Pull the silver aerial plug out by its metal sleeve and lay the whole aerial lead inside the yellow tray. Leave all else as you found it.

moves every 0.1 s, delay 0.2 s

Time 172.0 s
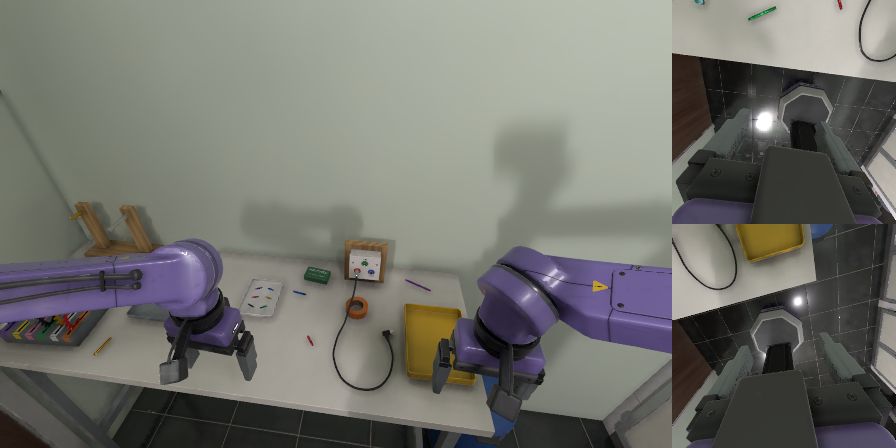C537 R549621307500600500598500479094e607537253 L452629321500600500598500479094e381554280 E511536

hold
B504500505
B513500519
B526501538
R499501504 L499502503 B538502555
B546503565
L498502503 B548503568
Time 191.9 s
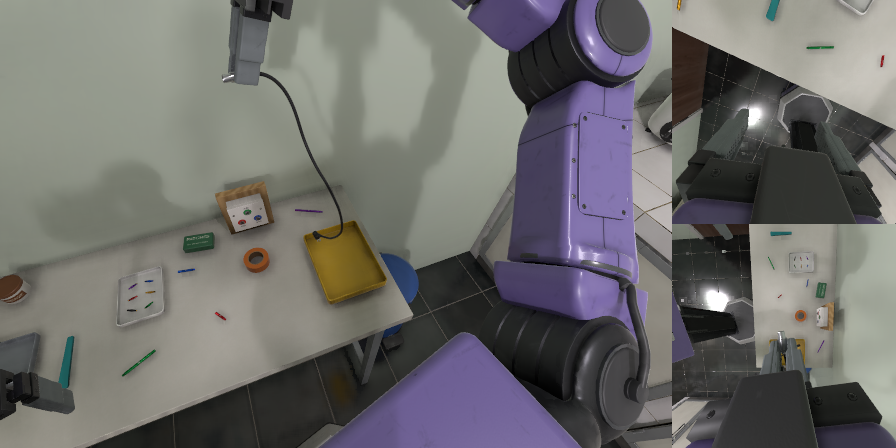C552 R470552346470594483451500587011e557537329 L398623261500600500583500556094e379549182 E466552

R489543513495502499500e496520512 L503501502500501500500
R485562519493504499500e495529516 L515506511503507500500
R483568522492504500500e495532517 L529511523505513499500
R484570522492505500500e494532515 L541515533508519499500
R485570521493506500500e493531514 L547517536509521499500
R487569521493507500500e492530512 L550518537510522499500
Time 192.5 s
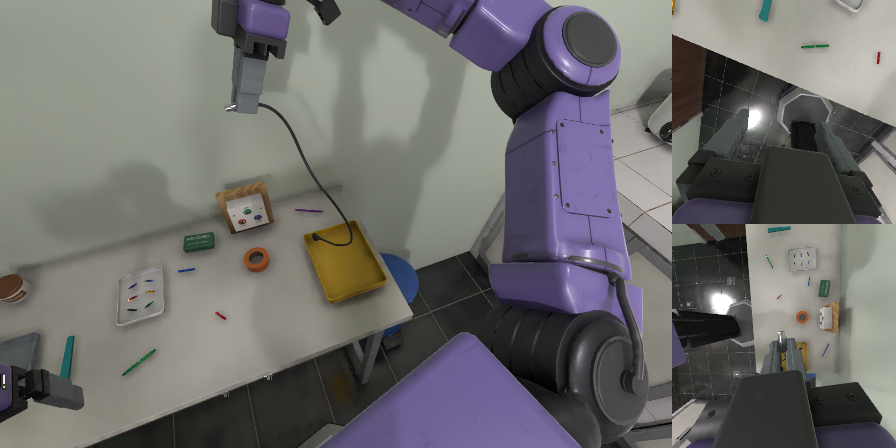C552 R466567351471593478453506588011e556544334 L402624264500600502586499551094e379547185 E466552

R487567521494507499500e491528510 L550518536510522498500
R489565521495508499500e491527509 L550518537510522498500
R491563521496509498500e491524507 L550517537510523498500
R495559521497511498500e494523506 L550517537510523498500
R499554520498513497500e495520505 L551517537510523498500
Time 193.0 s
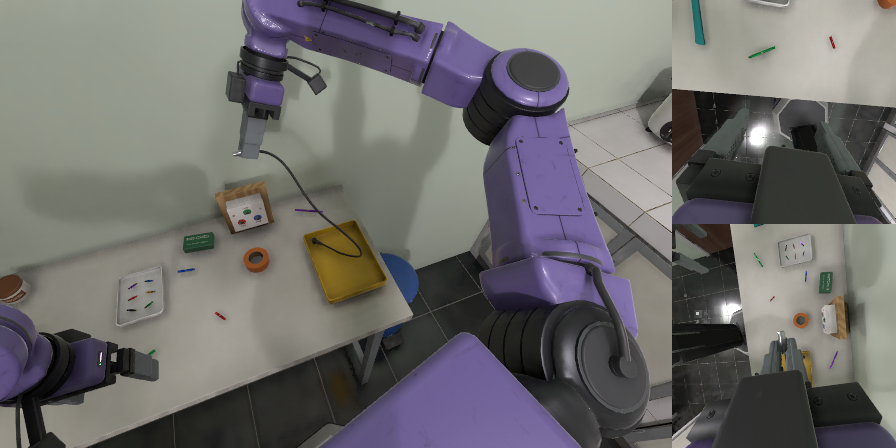C552 R460594359469591471461516591011e552556338 L420632278503599512597494524094e379544205 E466552

R503549519499515496500e500517503 L551517536510522498500
R506544518500516494500e500513502 L551517536510522498500
R510539518501517493500 L550517536510522498500
R514535517502518493500 L550517537510522498500
R517531516502520492500 L550517536510522499500e518521546
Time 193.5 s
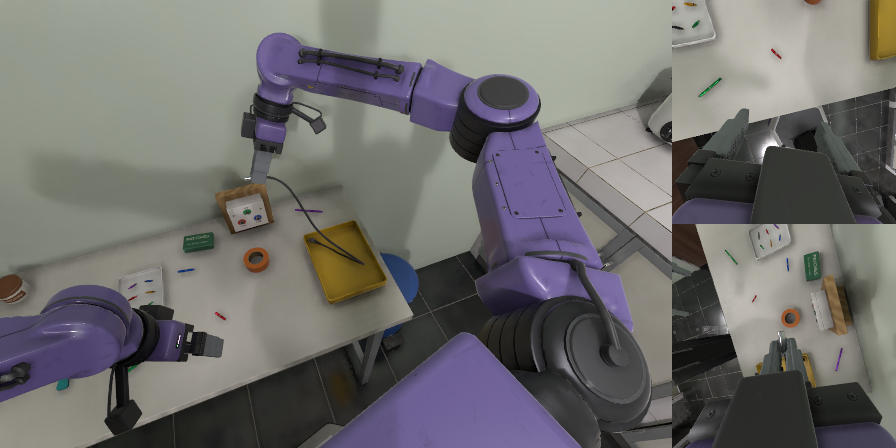C552 R460616367469591474478520596011e550563340 L440639292510597522599491493094e383546225 E466552

R519528515502521492500 L551517536510522499500e519524543
R521524514502521491500 L551517536510522499500e520527541
R523522513502521491500 L551517536510522498500e522528538
R524519513501521492500 L550517536510522498500e524529536
R526519513501521492500 L550517536510522498500e525530533
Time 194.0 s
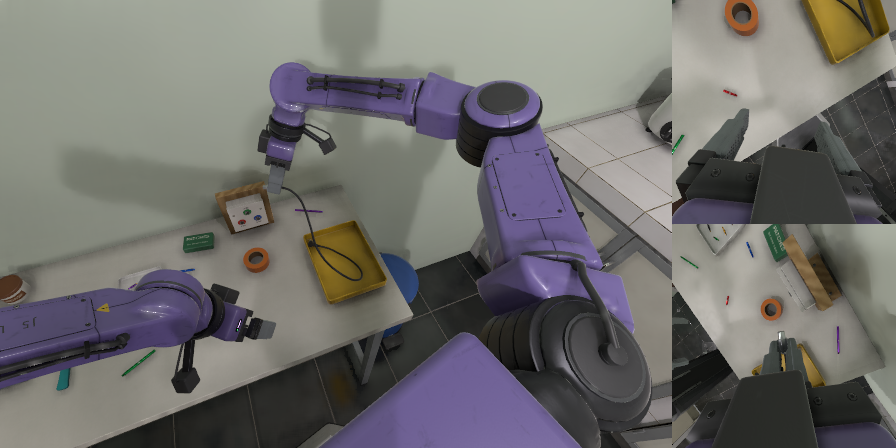C552 R466628373473595483506519598011e553565340 L460646306520594529592492463094e391554244 E466552

R525518512500521493500 L549517535510522499500e527531531
R526518512500520494500 L547518534510521499500
R525517511499520496500 L541520531508518499500
R525517511499520497500 L534524527507514499500
R524517511499520498500 L524528522505509499500
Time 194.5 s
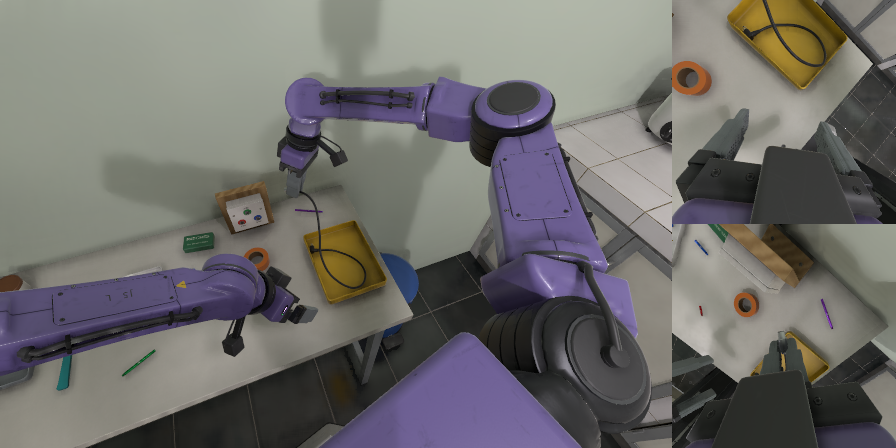C552 R476636378479597491536516592011e557565340 L480653320531589533577497436094e402566257 E466552

R524517511499520499500e516507498 L516532518e518531512
R522517510499520500500 L509534515502502500500e517530509
R522518508500520501500 L506534514501501500500e516529507
R521518507500521501500 L505529513e514524505
R521518506500522501500 L505524513
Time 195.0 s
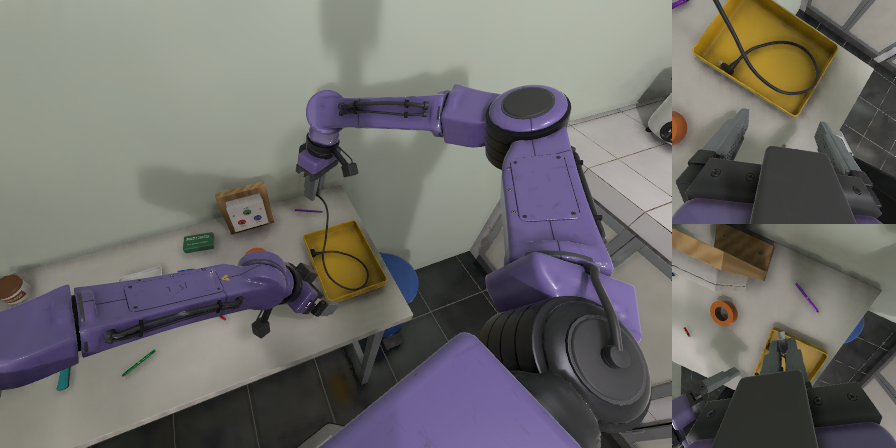C552 R486643383480598495560516578011e563566339 L490664329537587534568500426094e411578264 E466552

R520517505500522501500 L505515513
R519516503501523501500 L505508513
R518516501501524501500 L504503509
R518516500502525500500 L502501505
R517516498501525499500
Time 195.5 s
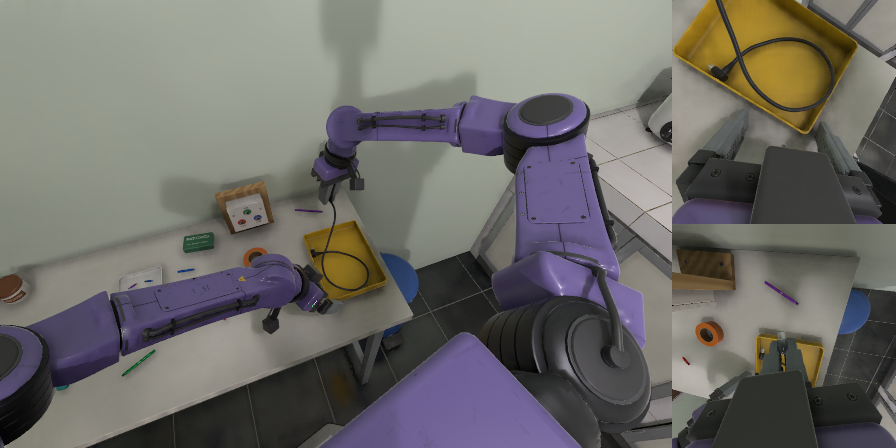C552 R494650385478598502580517557011e569568337 L492673334537587534567500426094e416585266 E466552

R516516496501525499500
R514515495501526498500e508501497
R513514494500526498500e505500498
R512513494500526498500e503501499 L500500500
R511512493500526498500
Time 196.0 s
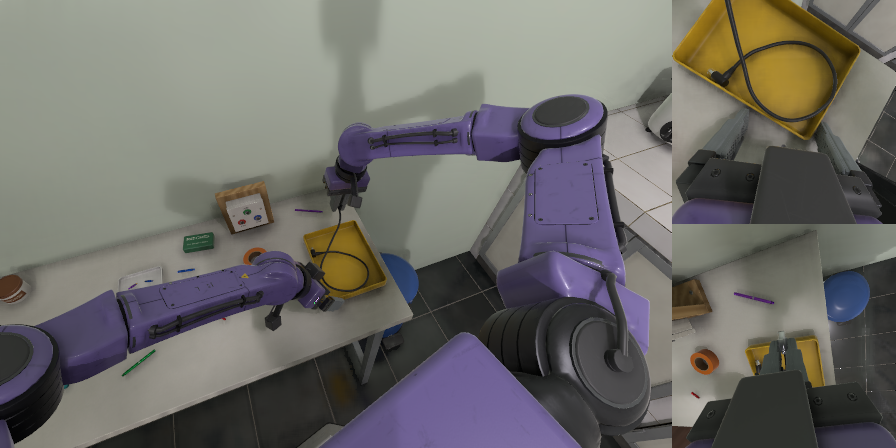C552 R500657385481598511595516526011e573567336 L493673335537587534567500426094e417586266 E466552

R510512492500526497500
R509511492499526497500
R508510492499525497500
R507509493498525497500
R506508493498526498500
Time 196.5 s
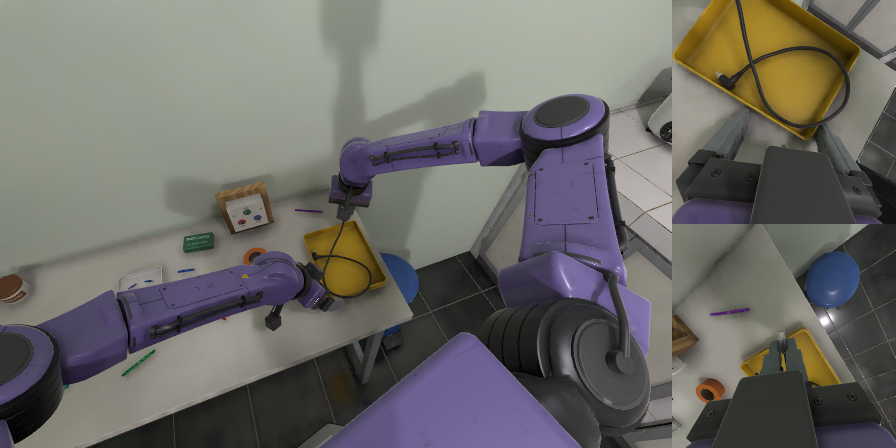C552 R505662382489598516599513491011e574567335 L493673335537587534567500426094e417586266 E466552

R505507493498526498500
R504506493498526498500e491499503
R503506493498526498500
R502505493497526498500
R501504494497525498500
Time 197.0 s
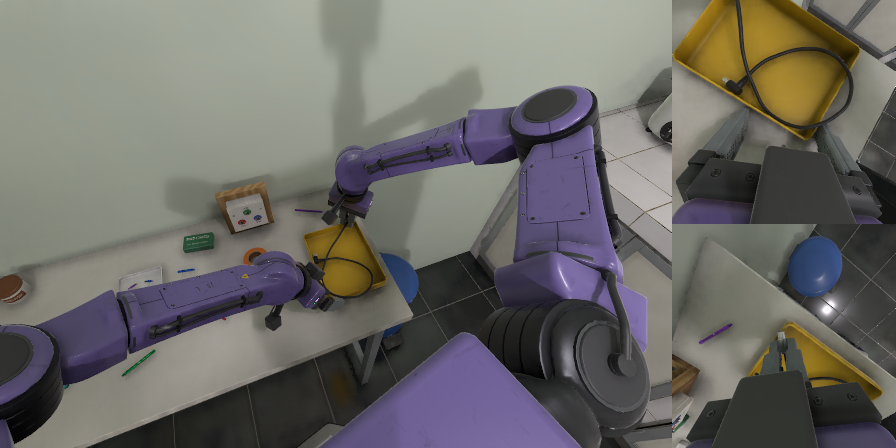C552 R507665379498599516590509457011e570565336 L493673335537587534567500426094e417586266 E466552

R500503494497525498500
R499503495497525499500
R499502494497526499500
R498502494496526500500e490499502
R498502495496526500500e491500502
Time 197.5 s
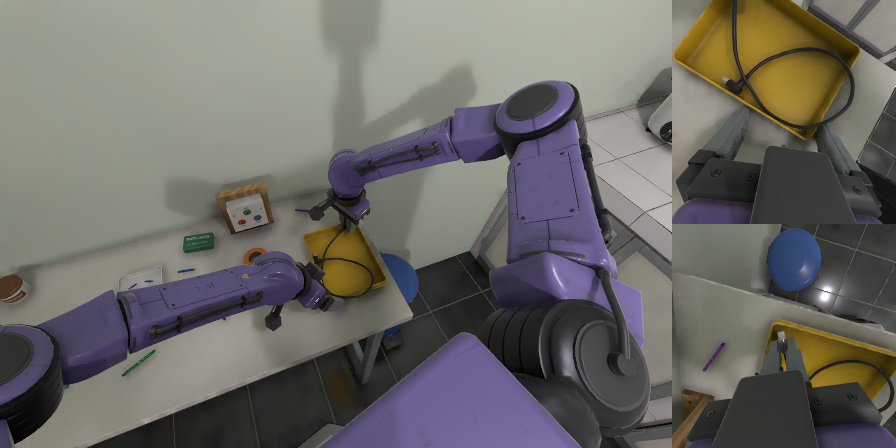C552 R508667377505599512572505431011e565564338 L493673335537587534567500426094e417586266 E466552

R498502495496524500500e492501502
R498501496497518500500e494499501
Re496500501
hold
hold
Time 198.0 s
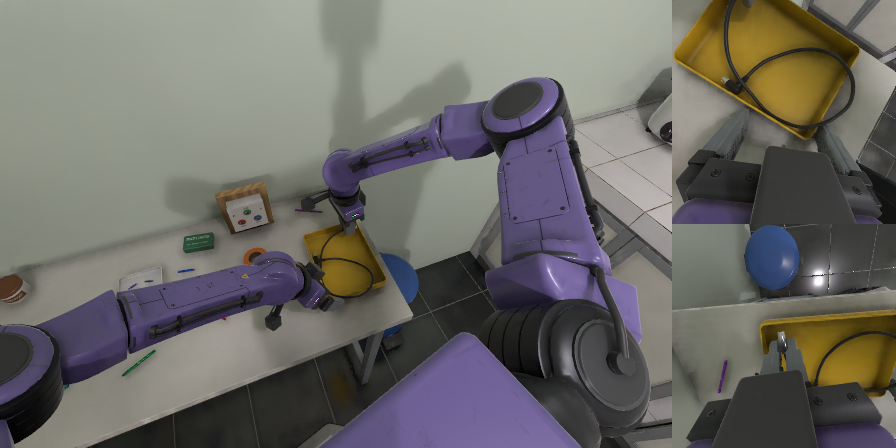C552 R507668375508600504542500409011e561563339 L493673335537587534567500426094e417586266 E466552

hold
R498500506501498499500
R497500513502496497500
R495500519502494496500
R495500521502494496500
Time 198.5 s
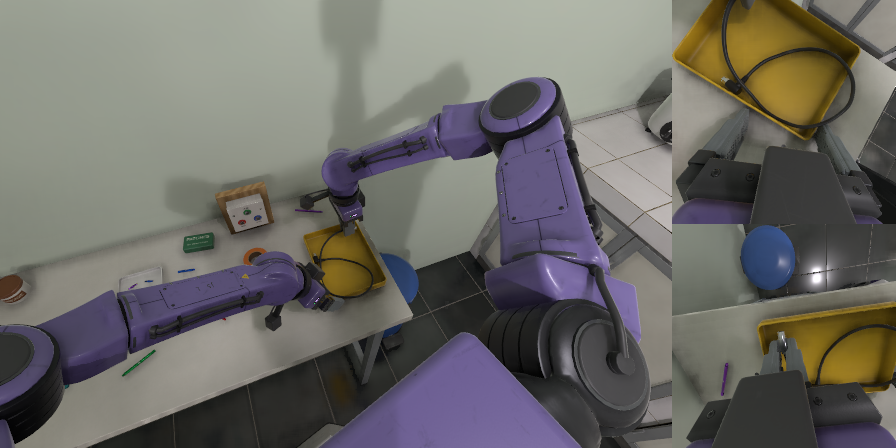C552 R507668375508600503539500408011e561563339 L493673335537587534567500426094e417586266 E466552

R494499522502494496500
R494499522503494496500
R494499522503494496500e484507502
R494499522503493496500e483507502
R494500521503494496500e484509502
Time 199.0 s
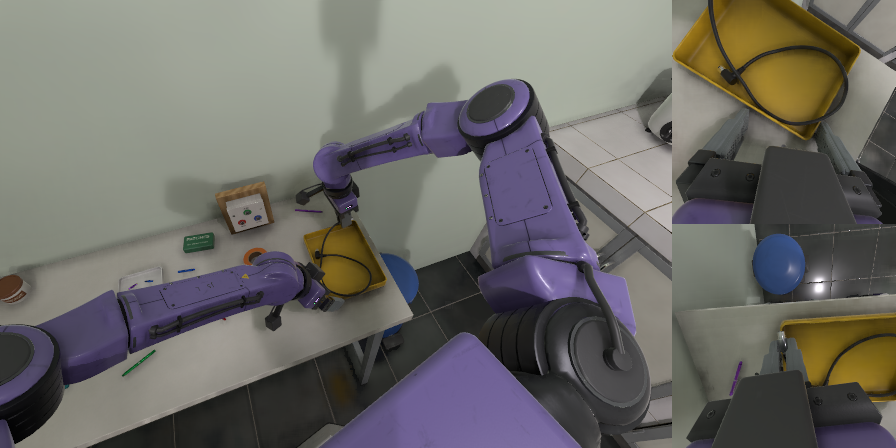C552 R505668383513599506546500411011e554565340 L493673335537587534567500426094e418586266 E466552

R494499522503493496500e484507501
R494499521503494496500e484508501
R495499520503494496500
R496499515
hold
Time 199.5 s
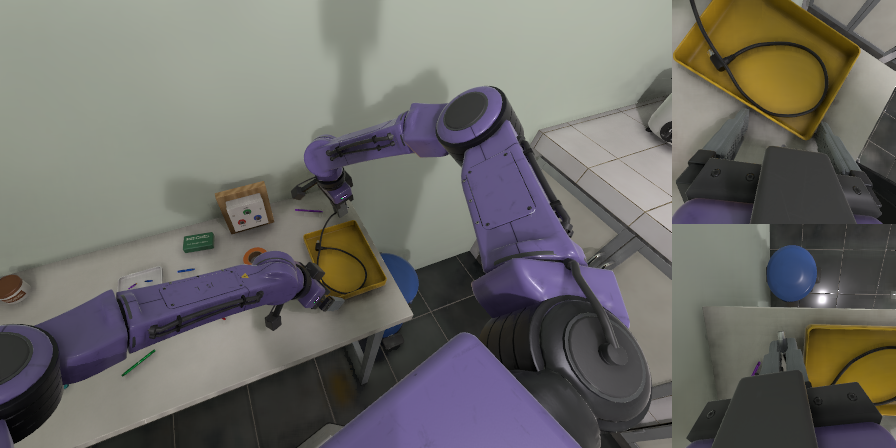C552 R503667392518598511554500416011e547568341 L493673335537587534567500426094e417586266 E466552

hold
hold
hold
hold
hold
hold
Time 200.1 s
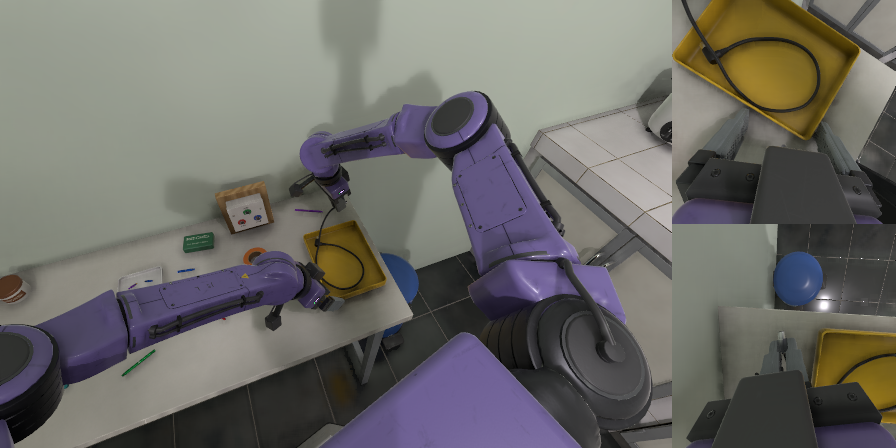C552 R502667395520597514557500418011e544569341 L493673335537587534567500426094e417586266 E466552

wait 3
R502500495
R505500489
R507500485
R508500483499501501500
R508500482
R507500481498502502500
R506500481498503502500e516496499
